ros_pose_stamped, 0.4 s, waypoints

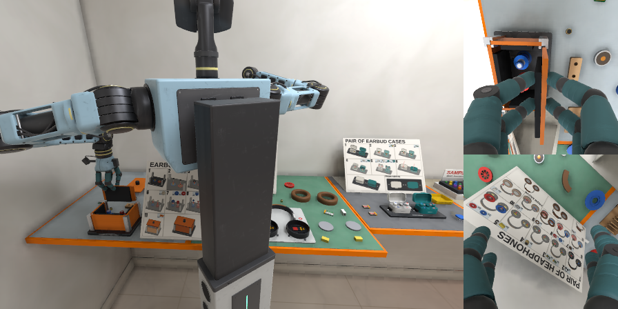R 332 -360 380, 0 0 -100, 0 100 0, 112, tips 19 -66 131, 19 66 131, -19 66 131, -19 -66 131. L 418 282 159, -2 0 -100, 83 -56 -2, 8, tips 19 12 130, 19 -12 130, -19 -12 130, -19 11 130. Base. Camera -513 275 590, 79 -50 -35, -53 -85 0
right_pose: {position: {x: 0.3321, y: -0.3600, z: 0.3799}, orientation: {x: 0.000, y: -1.000, z: 0.000, w: 0.001}}
right_gripper: {position: 0.1117}
right_thumb: {thumb_x: 0.0186, thumb_y: -0.0659, thumb_z: 0.1311}
right_index: {index_x: 0.0186, index_y: 0.0657, index_z: 0.1312}
right_middle: {middle_x: -0.0186, middle_y: 0.0657, middle_z: 0.1312}
right_ring: {ring_x: -0.0186, ring_y: -0.0657, ring_z: 0.1312}
left_pose: {position: {x: 0.4175, y: 0.2824, z: 0.1593}, orientation: {x: -0.883, y: -0.469, z: 0.007, w: 0.006}}
left_gripper: {position: 0.0075}
left_thumb: {thumb_x: 0.0186, thumb_y: 0.0119, thumb_z: 0.1300}
left_index: {index_x: 0.0186, index_y: -0.0118, index_z: 0.1304}
left_middle: {middle_x: -0.0186, middle_y: -0.0124, middle_z: 0.1303}
left_ring: {ring_x: -0.0186, ring_y: 0.0114, ring_z: 0.1304}
base: {forward: 0.0000, left: 0.0000, turn_left: 0.000}

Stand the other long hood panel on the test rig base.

right_pose: {position: {x: 0.3319, y: -0.3600, z: 0.3799}, orientation: {x: 0.000, y: -1.000, z: 0.000, w: 0.001}}
left_pose: {position: {x: 0.4161, y: 0.2832, z: 0.1542}, orientation: {x: -0.883, y: -0.469, z: 0.007, w: 0.005}}
left_gripper: {position: 0.0000}
left_thumb: {thumb_x: 0.0186, thumb_y: -0.0063, thumb_z: 0.1218}
left_index: {index_x: 0.0186, index_y: 0.0170, index_z: 0.1135}
left_middle: {middle_x: -0.0186, middle_y: 0.0161, middle_z: 0.1136}
left_ring: {ring_x: -0.0186, ring_y: -0.0165, ring_z: 0.1134}
base: {forward: 0.0000, left: 0.0002, turn_left: 0.000}
